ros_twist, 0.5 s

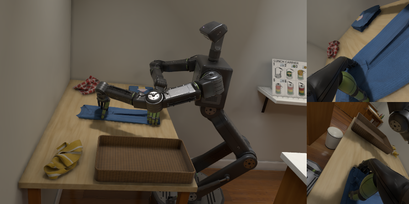R 302 93 17, 0 -4 -100, 9 100 -4, 70, tips 15 4 125, 21 90 125, 4 89 126, -12 90 121, -27 91 109. L 610 99 18, 7 -4 -100, -2 100 -4, 96, tips 16 11 123, 21 -103 125, 4 -104 125, -12 -104 122, -28 -99 105. Base. Camera 353 1556 722, -1 -93 -38, -99 -4 13

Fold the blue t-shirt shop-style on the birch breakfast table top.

right_twist: {linear: {x: -0.002, y: -0.015, z: 0.001}, angular: {x: 0.02, y: 0.00, z: 0.00}}
right_gripper: {position: 0.069}
right_thumb: {thumb_x: 0.000, thumb_y: 0.000, thumb_z: 0.000}
right_index: {index_x: 0.000, index_y: 0.000, index_z: 0.000}
right_middle: {middle_x: 0.000, middle_y: -0.001, middle_z: -0.002}
right_ring: {ring_x: 0.000, ring_y: 0.000, ring_z: 0.000}
right_little: {little_x: 0.000, little_y: 0.000, little_z: 0.000}
left_twist: {linear: {x: 0.000, y: -0.014, z: 0.001}, angular: {x: 0.00, y: 0.00, z: 0.00}}
left_gripper: {position: 0.096}
left_thumb: {thumb_x: -0.001, thumb_y: -0.003, thumb_z: 0.001}
left_index: {index_x: 0.000, index_y: 0.000, index_z: 0.000}
left_middle: {middle_x: 0.000, middle_y: 0.000, middle_z: 0.000}
left_ring: {ring_x: 0.000, ring_y: 0.000, ring_z: 0.000}
left_little: {little_x: 0.000, little_y: 0.000, little_z: 0.000}
cmd_vel: {linear: {x: 0.000, y: 0.000}, angular: {z: 0.000}}
